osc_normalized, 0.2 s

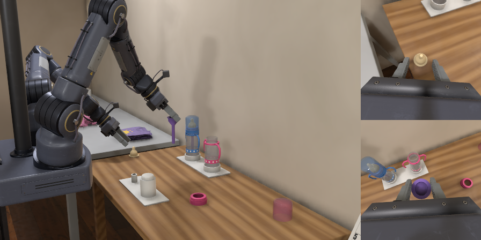R 507 -65 239, 64 -20 -75, -30 -95 0, 43. L 426 275 70, 61 -34 -72, -49 -87 0, 54. Base. Camera -165 -1463 595, 43 87 -23, 89 -45 -2

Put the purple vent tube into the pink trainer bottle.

[0.268, -0.023, 0.076, 0.000, 0.001, 0.205, 0.25, 0.000, 0.000, 0.000, 0.000, 0.000, 0.000, 0.02, 0.000, 0.000, 0.000]
